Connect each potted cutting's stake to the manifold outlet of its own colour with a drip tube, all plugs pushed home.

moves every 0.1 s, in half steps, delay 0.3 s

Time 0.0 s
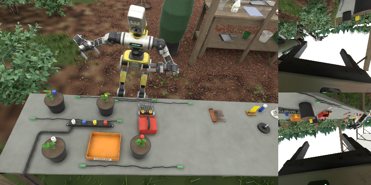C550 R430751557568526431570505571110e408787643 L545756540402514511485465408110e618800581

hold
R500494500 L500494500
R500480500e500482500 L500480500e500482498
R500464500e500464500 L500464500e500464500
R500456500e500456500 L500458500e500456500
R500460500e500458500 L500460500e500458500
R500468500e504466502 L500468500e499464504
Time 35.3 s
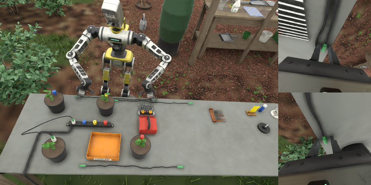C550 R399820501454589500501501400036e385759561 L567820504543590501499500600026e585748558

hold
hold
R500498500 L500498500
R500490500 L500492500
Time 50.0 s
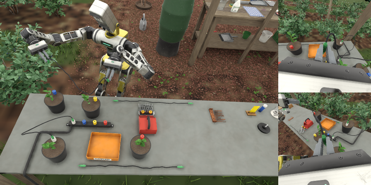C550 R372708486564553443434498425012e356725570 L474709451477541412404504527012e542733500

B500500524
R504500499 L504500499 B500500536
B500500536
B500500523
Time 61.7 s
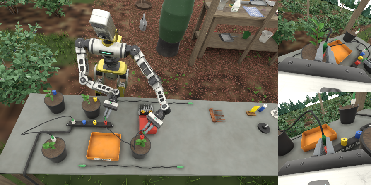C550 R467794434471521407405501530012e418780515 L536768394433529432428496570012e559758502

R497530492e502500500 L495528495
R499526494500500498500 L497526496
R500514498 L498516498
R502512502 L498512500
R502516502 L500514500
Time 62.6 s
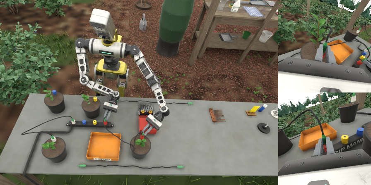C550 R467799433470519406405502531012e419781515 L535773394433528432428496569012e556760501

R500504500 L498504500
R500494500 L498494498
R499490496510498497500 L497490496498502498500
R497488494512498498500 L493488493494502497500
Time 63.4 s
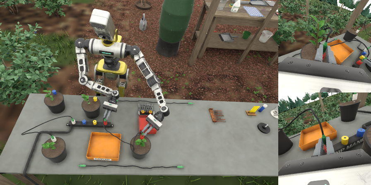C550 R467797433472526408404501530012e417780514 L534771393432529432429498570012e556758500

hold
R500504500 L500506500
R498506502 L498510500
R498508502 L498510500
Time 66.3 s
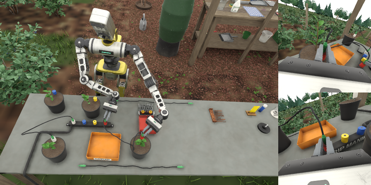C550 R467801433471525408405500530012e419781516 L534775393430511430430500571012e550761498

R493548491 L505568493
R495536493512500498500e492500497 L505550495511498491500
R497522496506500499500 L502530496507498495500
R499510496504500499500 L502516498504498497500
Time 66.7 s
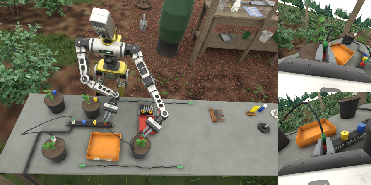C550 R467803433471526408405500530012e421781517 L535777393429512431430500571012e547756494

R498502498500500500500 L500504500502498498500
R498498498 L500500500
L500500500500500500500
hold
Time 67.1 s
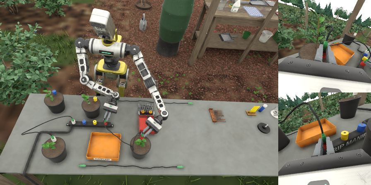C550 R467803433471526408405500530012e419781516 L534777393429512430430500571012e551762499

hold
hold
hold
R498496498
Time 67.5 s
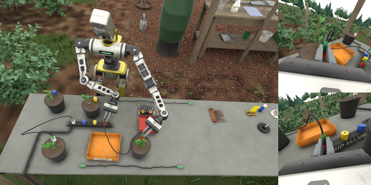C550 R467803433471526408405500530012e419781516 L534777393430513430430500571012e551764500

hold
R498494498 L500498500
R498494498498500500524 L500498500500500500524
hold
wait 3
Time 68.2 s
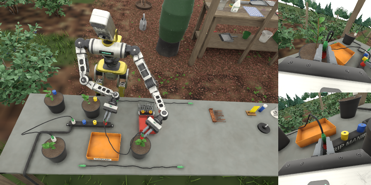C550 R467803433471526408405500530018e418781516 L535777393430513430430500571030e552763500

R503498506 L505500505
R504494515 L511496511e522504519
R507476527 L523486523501500496500e537506527
R509456539 L532478532503502492500e542502532
R506438549502498500500 L539478539506506485500
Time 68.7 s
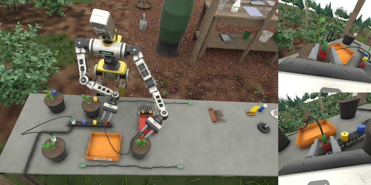C550 R467802433471526408405500530036e418781516 L535777393430513430430500571036e552763500

R501430553502494500500 L539484541507510475500
R496434550502486500500e459498491 L535488539508510473500
R492444543504476502503e445494489 L532492534509508475500
R489456535506470503500 L528494530509508475500
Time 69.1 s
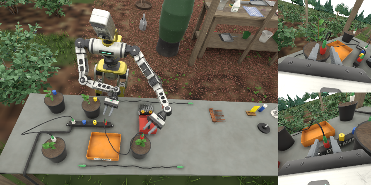C550 R468793442472526408404500529036e416782516 L542773400429519432431503572036e561763507

R486464532508466501500 L525494527507508477500
R482470532508464501500 L523498527507508479500
R480474532508464503500 L521498527507508479500
R476480531508464503500 L523498527507508479500
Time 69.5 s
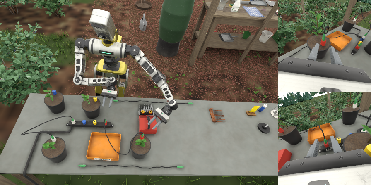C550 R467781452487529405401499513039e404781514 L549771408431538438437511577036e568758511

R472484531508462501503e409478514 L523498527507508479500
R466488532508462501500e402472522 L520500529507508477500
R462494531508464503500e401470532 L520500529507508477500
R458498531506464503500e400462543 L520502529507508479500
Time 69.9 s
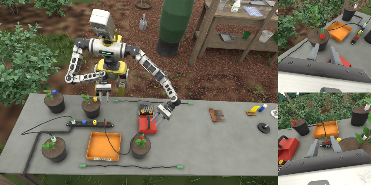C550 R462775459513535407401497484039e387779516 L554770414435552445445517581036e572754513

R453502532508464501500 L519502527507508479500
R451506532508464501500 L519502527507508479500
R449510532508464501504 L519502527507508479500
R452512528508468501500 L517504524507506481500
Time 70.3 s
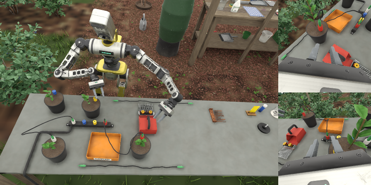C550 R454773466538540417410497457042e365772523 L559770420442565452453521586036e575750515

R457510523506474501500 L512504520504504484500
R468508514504482501500 L508502513503504490500
R481504508502490500500 L505502509503502494500
R494504503
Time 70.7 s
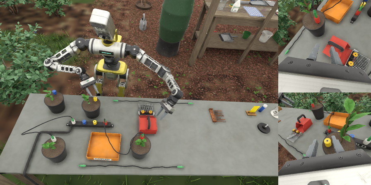C550 R443775473558545432424499435046e345760537 L563771426451576458461524589036e577747517

hold
L500500500
R500500500
R500500500
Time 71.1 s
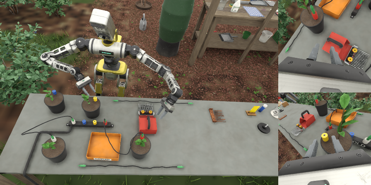C550 R438776475564547439430500428046e340754544 L564771428454579460464524590036e578746519

R504506497
R509512491
R516520486
R521526481
R525528477
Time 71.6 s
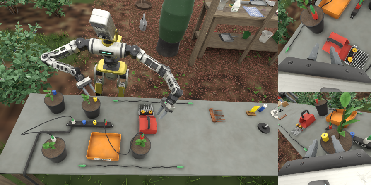C550 R439777475564547439430500428046e340754543 L564771428454579460464524590036e578746519

R525526477
R521518481
R514512488
R507506495
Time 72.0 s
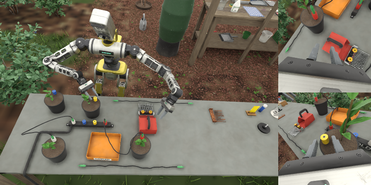C550 R444782470564547439430500428046e345759538 L564771428454579460464524590036e578746519

hold
hold
R500498500500500500460
R500500500500500500460
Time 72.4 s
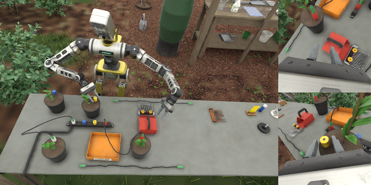C550 R447785468564547439430500428046e348762535 L564771428454579460464524590036e578746519

R500500500500500500466
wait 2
R500498502
R500494502
R502490502500498500500
R506486503500496500500
R511484507500490500500
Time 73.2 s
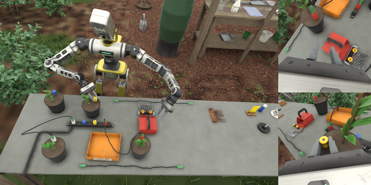C550 R446784468563547439430500428025e348762535 L564771428454579460464524590036e578746519

R517482510498482500500
R521484513494478501500
R523488513492476503500
R522486517496474501500e501464480
